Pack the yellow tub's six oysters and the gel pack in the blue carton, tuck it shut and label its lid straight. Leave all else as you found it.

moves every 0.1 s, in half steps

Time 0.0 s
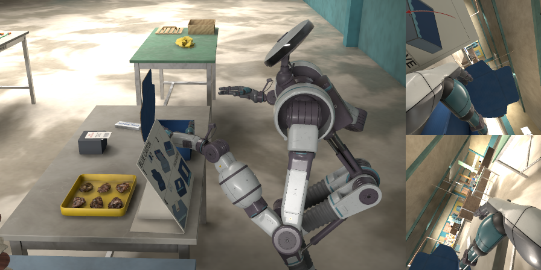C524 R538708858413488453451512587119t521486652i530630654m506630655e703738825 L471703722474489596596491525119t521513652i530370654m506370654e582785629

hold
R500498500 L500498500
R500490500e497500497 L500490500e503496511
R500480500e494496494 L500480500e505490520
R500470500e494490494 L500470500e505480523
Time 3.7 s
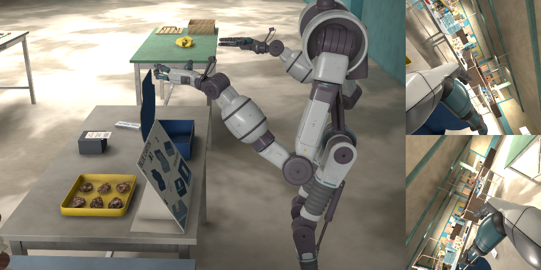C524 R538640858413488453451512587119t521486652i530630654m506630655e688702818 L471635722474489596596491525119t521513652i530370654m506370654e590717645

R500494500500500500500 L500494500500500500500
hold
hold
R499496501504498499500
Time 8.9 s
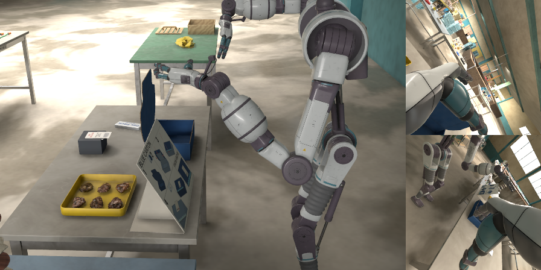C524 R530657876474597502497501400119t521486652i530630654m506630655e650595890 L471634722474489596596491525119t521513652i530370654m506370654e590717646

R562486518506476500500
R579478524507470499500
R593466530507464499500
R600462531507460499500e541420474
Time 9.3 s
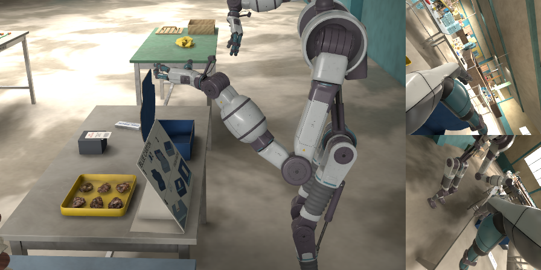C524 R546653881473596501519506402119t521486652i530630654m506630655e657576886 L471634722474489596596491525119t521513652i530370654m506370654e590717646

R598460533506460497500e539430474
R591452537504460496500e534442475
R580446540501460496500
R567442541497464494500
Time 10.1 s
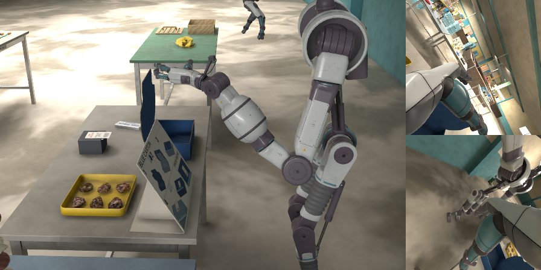C524 R573635893477597489559505419119t521486652i530630654m506630655e667562880 L471634722474489596596491525119t521513652i530370654m506370654e590717646

hold
hold
hold
hold
B501501502
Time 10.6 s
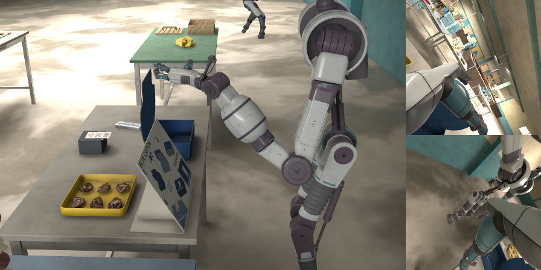C524 R573635893478597489559505420119t521486652i530630654m506630655e667562880 L471634722474489596596491525119t521513652i530370654m506370654e590717646

B504504505
B507508509
B510511513
B513515518
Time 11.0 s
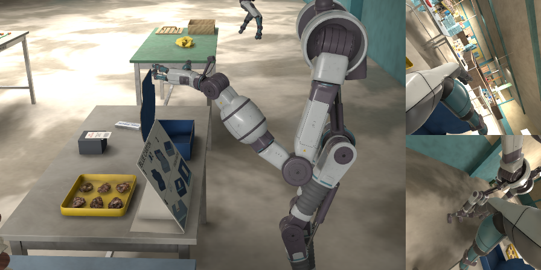C524 R566635890478597489561505421119t521486652i530630654m506630655e660562879 L468634716472489595596492527119t521513652i530370654m506370654e589717643

B516518522
B518521525
B520523528
B523526532
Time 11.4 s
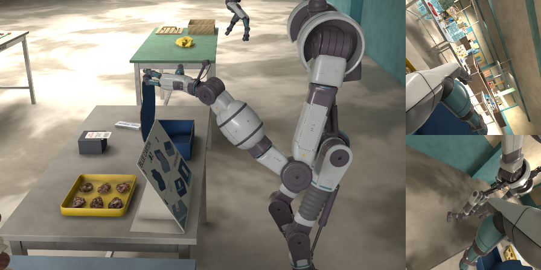C524 R546635878479597487566505425119t521486652i530630654m506630655e641562873 L461634698465489593594491534119t521513652i530370654m506370654e586717633

B525529535
B527532538
B529534540
B531536543
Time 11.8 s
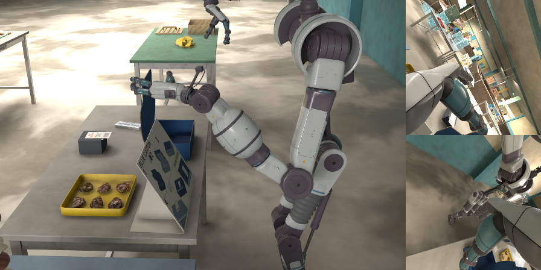C524 R518635857480597485574505433119t521486652i530630654m506630655e612562863 L451634670456489589590491543119t521513652i530370654m506370654e583717618

B532538545
B533540548
B534541549
B535542550
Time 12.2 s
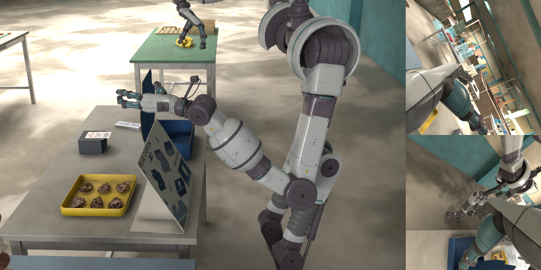C524 R485635827482597483582505443119t521486652i530630654m506630655e578562845 L444634632444489582583491555119t521513652i530370654m506370654e581717598

B536543551
B537544552
B537544553
B537544553
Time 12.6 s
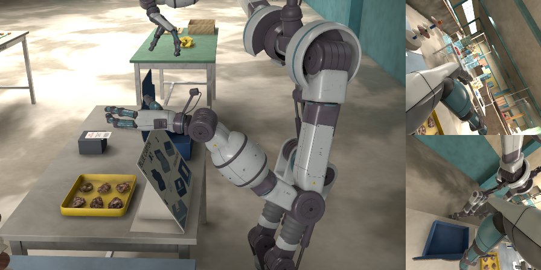C524 R457635794485597481589505454119t521486652i530630654m506630655e543562820 L441634596434489575576491565119t521513652i530370654m506370654e582717577

B537544553
B536544552
B536543551
B535542550
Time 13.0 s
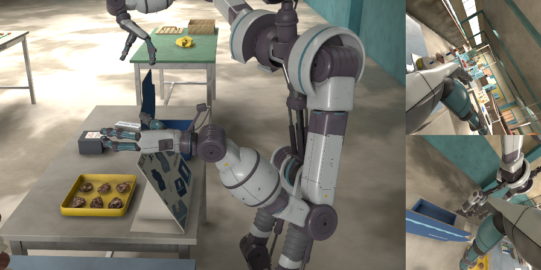C524 R431635752488597479595505468119t521486652i530630654m506630655e512562791 L444634553424489564565491575119t521513652i530370654m506370654e586717556

B534541549
B533540547
B532538545
B530535542
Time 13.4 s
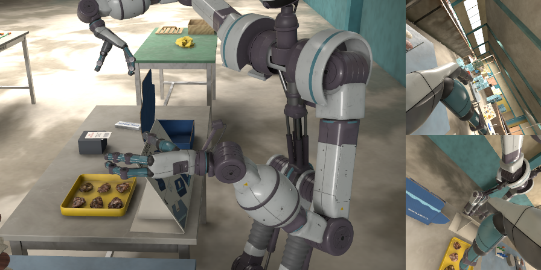C524 R410635704491597477598505483119t521486652i530630654m506630655e488562760 L454634510415489552553491584119t521513652i530370654m506370654e593717537

B528533540
B526531537
B525528534
B522525531
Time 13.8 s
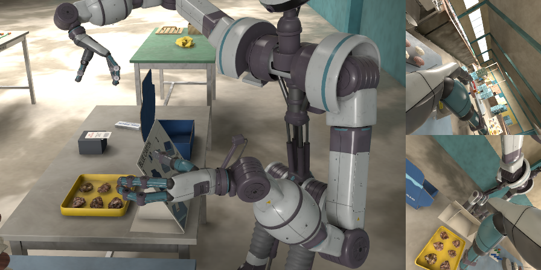C524 R401635670494597476600505493119t521486652i530630654m506630655e471562733 L465634481410489543544491590119t521513652i530370654m506370654e600717523

B520523528
B517520524
B515517520
B512513516
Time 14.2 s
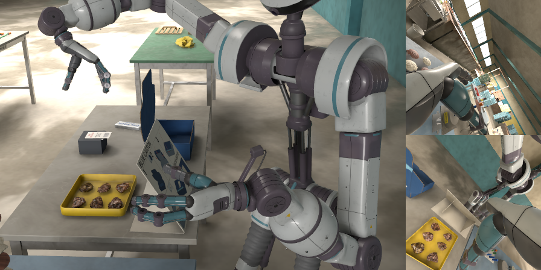C524 R396635646495597476600505500119t521486652i530630654m506630655e462562715 L473635463407489536537491592119t521513652i530370654m506370654e605717514

B509510513
B506507509
B504504505
hold
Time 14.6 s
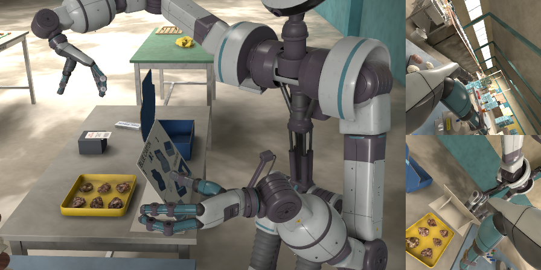C524 R395635637496597476600505503119t521486652i530630654m506630655e459562707 L477634456406489534535491593119t521513652i530370654m506370654e608717510

hold
hold
hold
hold
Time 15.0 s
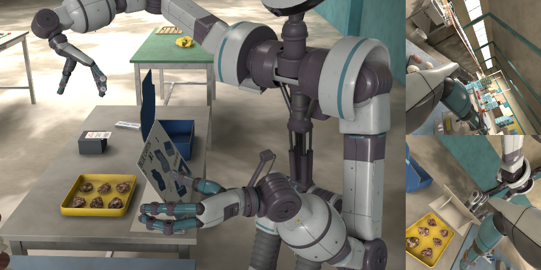C524 R395635638496597476600505503119t521486652i530630654m506630655e459562707 L477634456406489534535491593119t521513652i530370654m506370654e607717511

hold
hold
Ri498500500m500490500
Ri496500500m500463493
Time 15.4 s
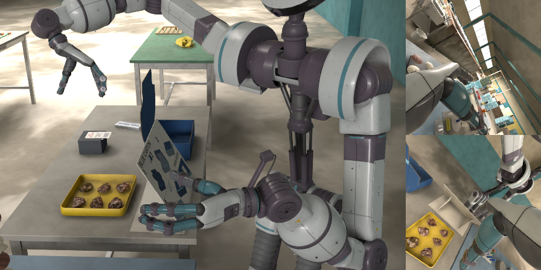C524 R395635637496597476600505503119t521486652i530630654m506628655e459562707 L477634456406489534534491593119t521513652i530370654m506370654e607717510

Ri493500499m501435468
Ri494500499m502438450
Rm503463448
hold
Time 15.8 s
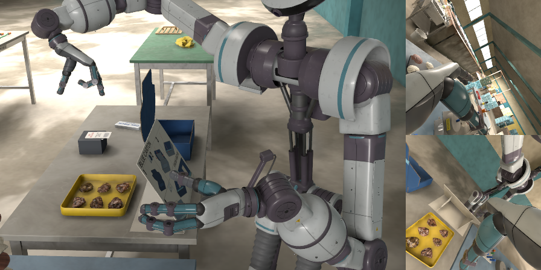C524 R395635637496597476600505503086t521486652i522629653m508557607e459562707 L477634456406489534534491593119t521513652i530370654m506370654e607717510

Ri499500500m501498488
Rm500499496
Rm500500498
hold
hold
